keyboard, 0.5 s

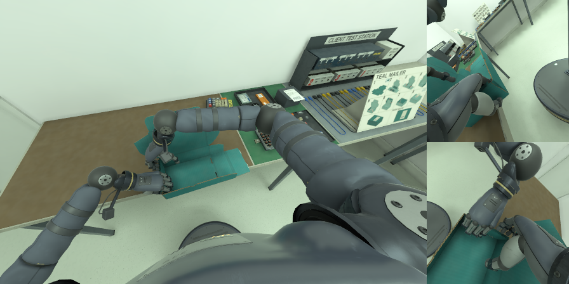R -187 514 262, 22 97 5, -95 23 -21, 72, tips 15 3 124, 21 90 126, 4 90 125, -13 91 122, -28 92 108. L -207 597 177, 11 99 3, -97 11 -20, 4, tips 16 -48 121, 20 -67 125, 4 -66 124, -12 -65 120, -27 -84 110. Base. Head -15 54. Camera 1426, 0 81 59, 100 0 0

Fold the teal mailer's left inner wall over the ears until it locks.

L> f1 k1 j2 x4 index 0 1 -1
